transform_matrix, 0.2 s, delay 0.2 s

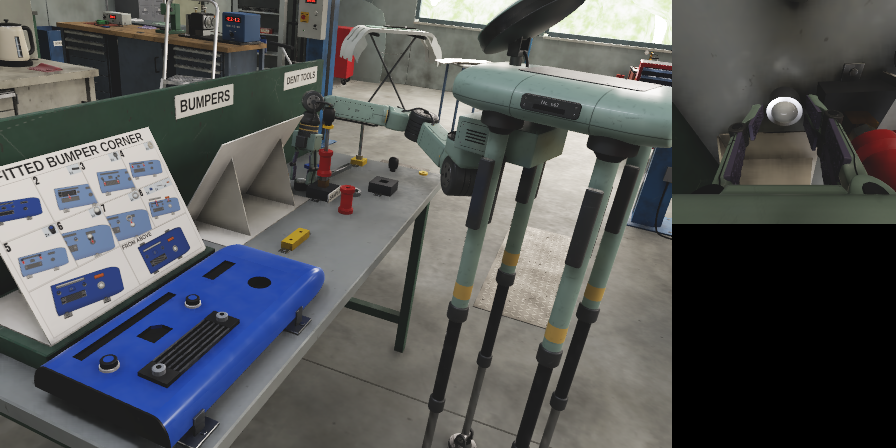R 769 71 43, -5 17 -98, -96 -26 1, 53. Base. Camera -394 1268 626, 58 -70 -41, -74 -67 9
matrix: 0.259 -0.964 -0.052 0.769 -0.950 -0.264 0.168 0.071 -0.176 0.006 -0.984 0.043; gripper: 0.053
base: 0.000 0.000 0.000

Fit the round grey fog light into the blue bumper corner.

matrix: 0.259 -0.964 -0.051 0.768 -0.950 -0.264 0.169 0.071 -0.176 0.005 -0.984 0.042; gripper: 0.036
